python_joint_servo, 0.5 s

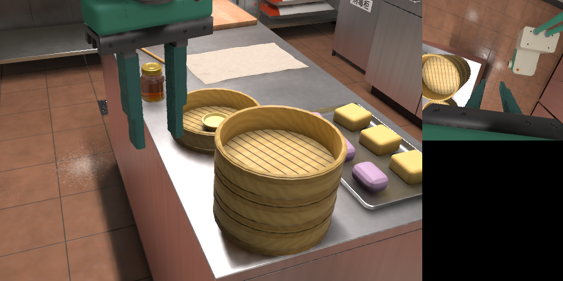R joints 43 101 77 108 75 98 25, 16 -519 1126, -1 1 -100, -2 100 1, 40. Camera -407 -342 1419, 71 -43 -56, -51 -86 2
arm.servo_j([0.755, 1.763, 1.345, 1.893, 1.305, 1.718, 0.431])
arm.gripper.move(0.040)

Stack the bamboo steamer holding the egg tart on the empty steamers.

arm.servo_j([0.661, 1.695, 1.398, 1.731, 1.420, 1.720, 0.691])
